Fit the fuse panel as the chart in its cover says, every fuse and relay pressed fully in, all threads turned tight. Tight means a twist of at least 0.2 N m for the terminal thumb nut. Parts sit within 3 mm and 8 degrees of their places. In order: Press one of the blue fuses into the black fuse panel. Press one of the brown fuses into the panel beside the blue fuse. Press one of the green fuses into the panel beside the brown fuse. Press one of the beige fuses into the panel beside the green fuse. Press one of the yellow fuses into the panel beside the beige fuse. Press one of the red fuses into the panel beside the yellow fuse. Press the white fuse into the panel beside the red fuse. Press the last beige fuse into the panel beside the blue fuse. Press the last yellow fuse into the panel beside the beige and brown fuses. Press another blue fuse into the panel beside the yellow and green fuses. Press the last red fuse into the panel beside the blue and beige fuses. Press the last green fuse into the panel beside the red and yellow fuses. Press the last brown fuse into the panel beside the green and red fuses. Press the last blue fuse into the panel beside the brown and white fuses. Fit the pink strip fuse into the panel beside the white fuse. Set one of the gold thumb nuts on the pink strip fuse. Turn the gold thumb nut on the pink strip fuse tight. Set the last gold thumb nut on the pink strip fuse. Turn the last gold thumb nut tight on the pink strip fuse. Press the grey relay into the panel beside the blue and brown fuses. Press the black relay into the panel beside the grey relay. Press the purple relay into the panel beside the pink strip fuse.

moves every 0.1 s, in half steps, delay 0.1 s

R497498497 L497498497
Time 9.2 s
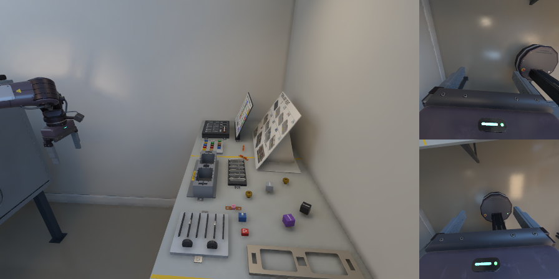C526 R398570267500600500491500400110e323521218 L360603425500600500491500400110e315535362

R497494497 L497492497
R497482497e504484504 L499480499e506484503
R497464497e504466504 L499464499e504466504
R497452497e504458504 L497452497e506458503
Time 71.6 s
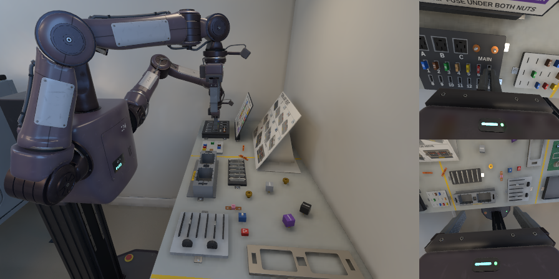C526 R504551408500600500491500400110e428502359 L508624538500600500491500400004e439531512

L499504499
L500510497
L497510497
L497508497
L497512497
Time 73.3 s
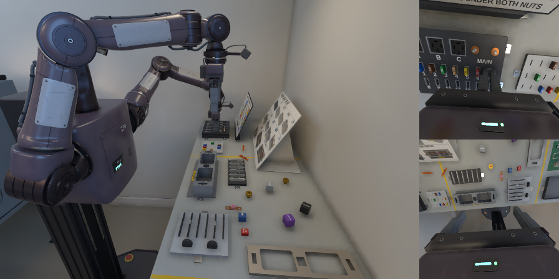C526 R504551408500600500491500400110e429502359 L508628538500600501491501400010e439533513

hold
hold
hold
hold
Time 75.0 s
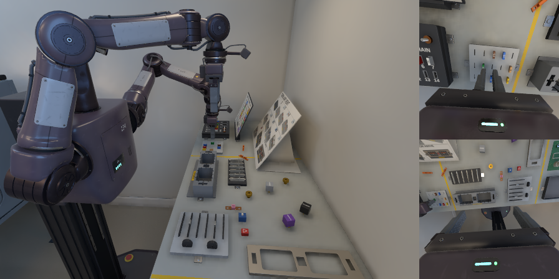C526 R504551408500600500491500400110e428502359 L502623499500600501491501400014e432529513

L489522443
L493538473
L497542492
L499534499
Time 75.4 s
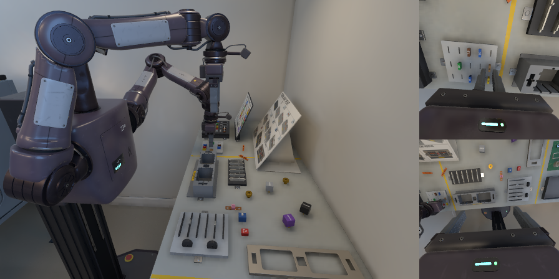C526 R504551408500600500491500400110e428502359 L500629486500600500490500400014e437531513

L497518500
hold
hold
hold
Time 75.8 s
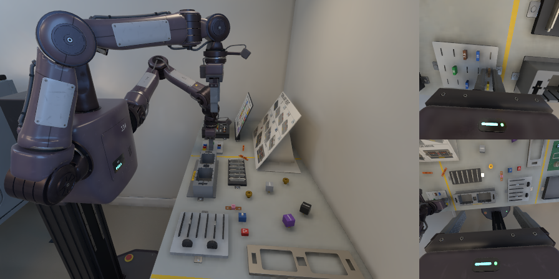C526 R504551408500600500491500400110e428502359 L500633486500600500490500400014e437532514

hold
hold
L500498500
hold
hold
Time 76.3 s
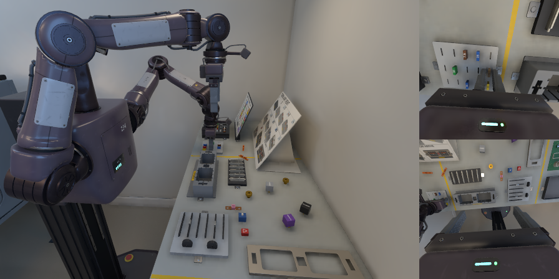C526 R504551408500600500491500400110e428502359 L500632486500600500491500400014e437532514

hold
L497498500500500500486
hold
hold
hold
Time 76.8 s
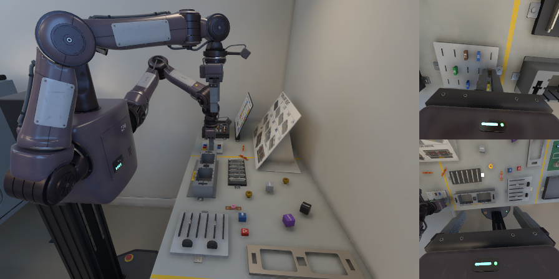C526 R504551408500600500491500400110e428502359 L500632486500600500490500400005e437532514

hold
hold
L497490497
L497474497
L499454504
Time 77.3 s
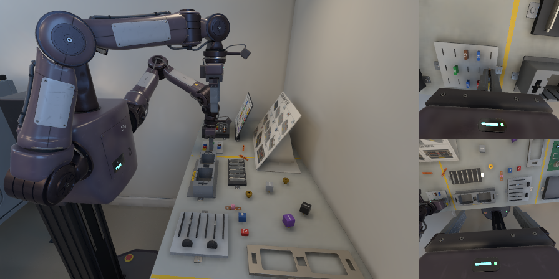C526 R504551408500600500491500400110e428502359 L500631486500600500491500400004e437532514

L497438517e479474490
L497446542
L498472572
L500492593
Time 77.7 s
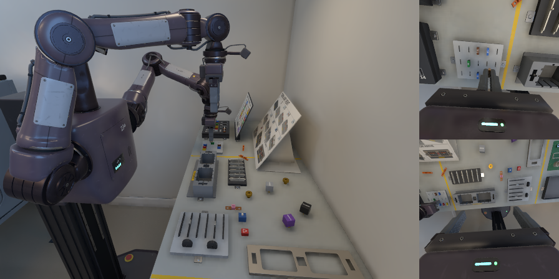C526 R504551408500600500491500400110e428501359 L500620496500600500490500400004e430528513

L500500599
L500500599
L498498598
L497496596e507498496
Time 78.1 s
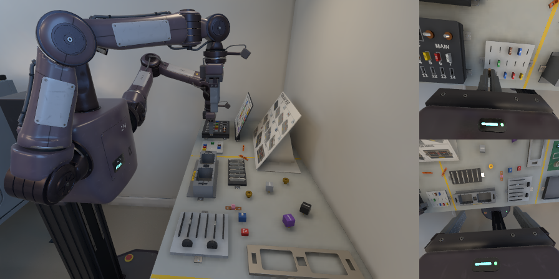C526 R504551408500600500491500400110e428502359 L501621515500600499490499400004e428530515

L498496598e514498494
L498498598501498499500e524502496
L498500598
L498498598
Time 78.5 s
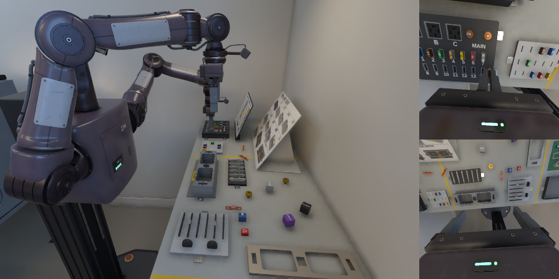C526 R504551408500600500491500400110e428502359 L501620537500600499491499400004e430529514

L500496596
L498498598
L498498598
L498498595
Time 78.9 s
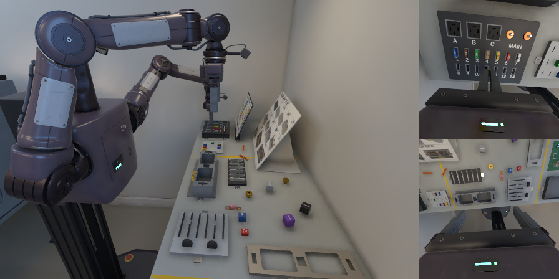C526 R504551408500600500491500400110e428502359 L501620559500600499491499400004e439532513

L498498589
L498506569
L498518541
L497518517
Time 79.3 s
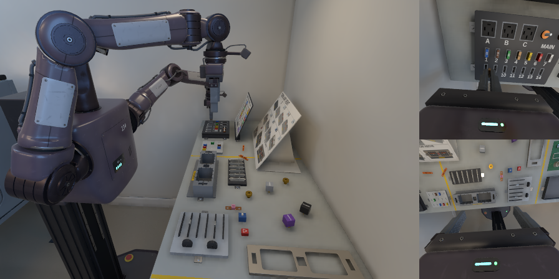C526 R504551408500600500491500400110e428502359 L501622577500600499491499400004e451541512

hold
L497500497
hold
hold
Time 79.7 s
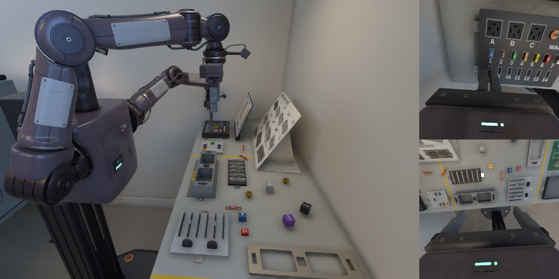C526 R504551408500600500491500400110e428502359 L501624578500600500491500400004e452544513

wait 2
L496496496
L494496494
L494496494
hold
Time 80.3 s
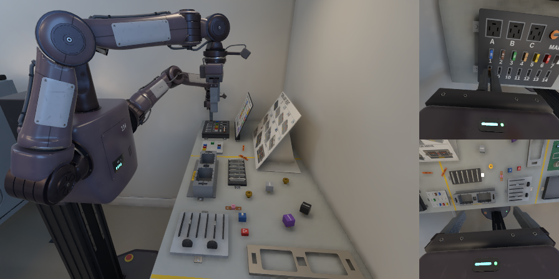C526 R504551408500600500491500400110e428502359 L501624578500600500491500400004e452544513

hold
L497502497
L497506497
L497508497
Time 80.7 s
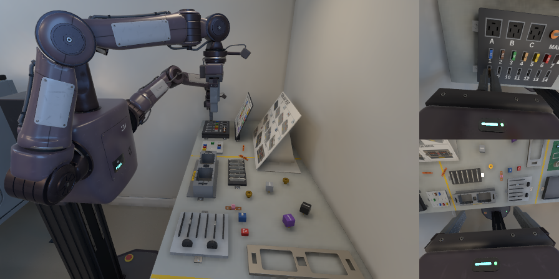C526 R504551408500600500491500400110e428502359 L501625578500600500491500400004e452544513

L497508497
L497512497
L496520496
L496528496
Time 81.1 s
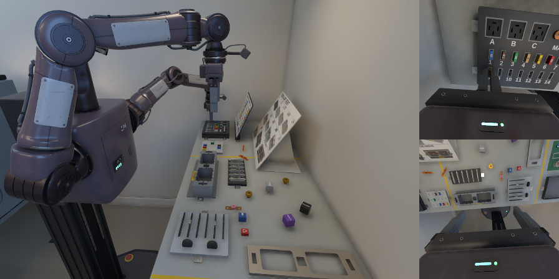C526 R504551408500600500491500400110e428502359 L501627578500600500491500400004e452545513

L494534497
L494534497
hold
hold
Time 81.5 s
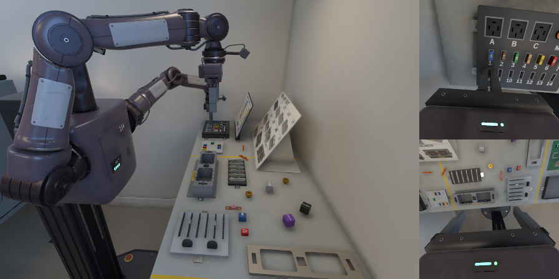C526 R503551408500600500491500400110e429502359 L501628578501600501491501400004e452546514

hold
L496514499499500501500
L497502497500500500510
L497498497
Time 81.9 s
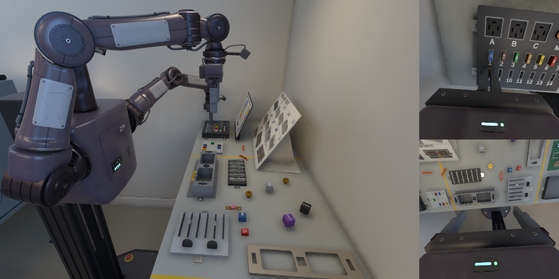C526 R504551408500600500491500400110e429502359 L501628578501600501491501400004e452546514

hold
hold
hold
hold
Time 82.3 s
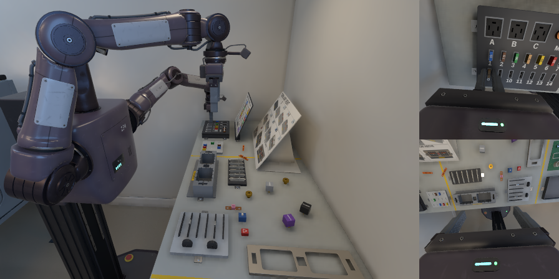C526 R504551408500600500491500400110e428502359 L501628578501600501491501400014e451545514

hold
hold
hold
L497480494
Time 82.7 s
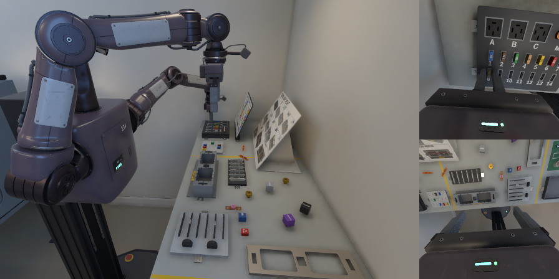C526 R504551408500600500491500400110e428502359 L501628578501600501491501400014e451544514

L496466487
L492468455
L486482421
L485490402e436460507
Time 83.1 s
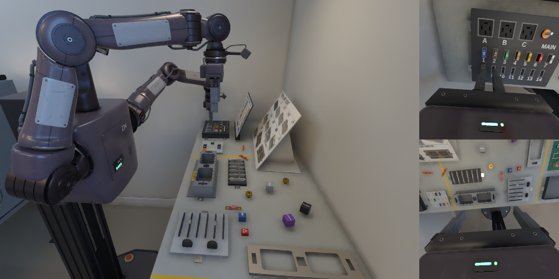C526 R504551408500600500491500400110e428502359 L500623571501600501491501400014e447540514

L485496397
L486498395499500501500
L486498395
L486498395
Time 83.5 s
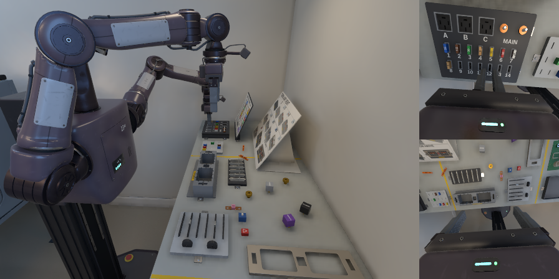C526 R504551408500600500491500400110e428502359 L498622549501600501491501400014e432533516

L485498394
L485498394e476496501
L485500394499500501500e486496500
L486500395
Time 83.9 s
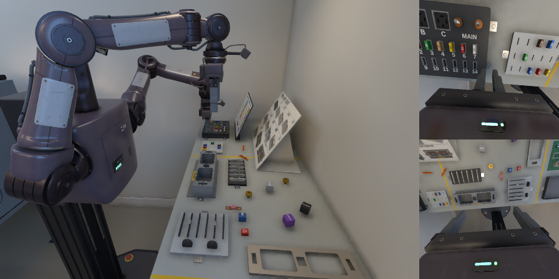C526 R504551408500600500491500400110e428502359 L495622527501600501491501400014e423532517

L486498398e499492496
L486498398e504480487
L486498395e510488490
L486500395e517500497
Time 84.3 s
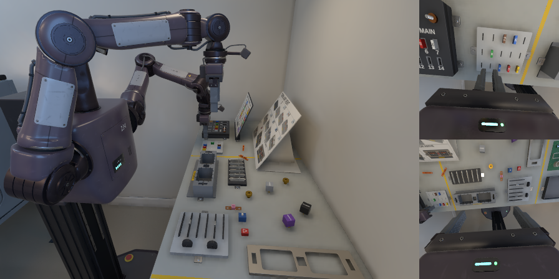C526 R504551408500600500491500400110e428502359 L493622504500600501491501400014e422529515

L486504404e523504500
L490520436497500500500e525510503
L494540469
L497544489
